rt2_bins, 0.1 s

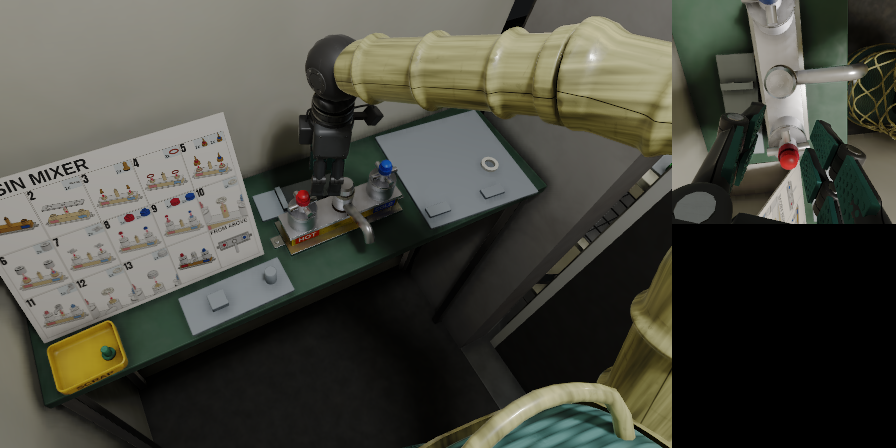R 645 -35 167, 0 1 -100, -98 22 0, 47. Base. Camera 147 155 832, 50 -22 -84, -29 -95 8

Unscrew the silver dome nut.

0 130 118 124 127 128 102 150 128 128 128
